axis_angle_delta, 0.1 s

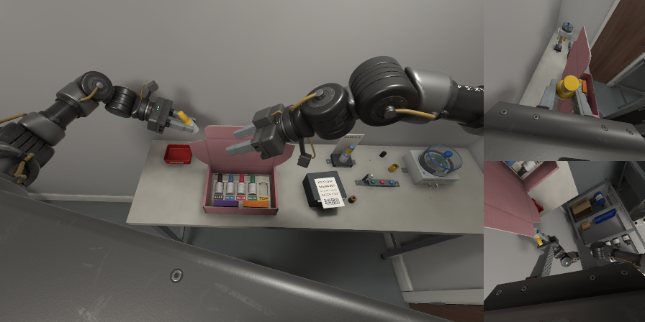R 406 109 397, -5 79 -60, -99 3 13, 44. L 537 304 259, 18 -90 -40, -97 -23 9, 29. Base. Head 15 58. Camera 117 19 793, 52 14 -84, 26 -97 0

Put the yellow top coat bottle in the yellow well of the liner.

right position: -1.4 4.7 1.2; rotation: 0.54 0.15 0.83 5.4
left position: -3.6 -0.4 3.1; rotation: -0.95 -0.15 -0.26 9.8; gripper: 0.0
base: 0.0 0.0 0.0
head: 0.1 0.0
